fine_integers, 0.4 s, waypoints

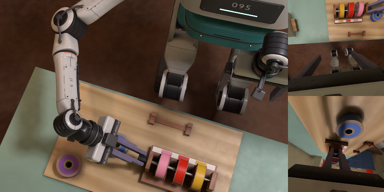R 537 -178 77, 7 77 -64, -100 9 0, 21. L 323 72 244, 0 0 -100, 0 -100 0, 128. Camera 745 -121 1272, -32 -7 -95, -23 97 0
53734,-17770,7690,-16126,17560,7550,2065,32264,7171,24396,31415,31,-9,12800

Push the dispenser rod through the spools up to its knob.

53791,-17136,7733,-16102,17526,7571,0,32270,7180,24395,31412,34,-13,12800
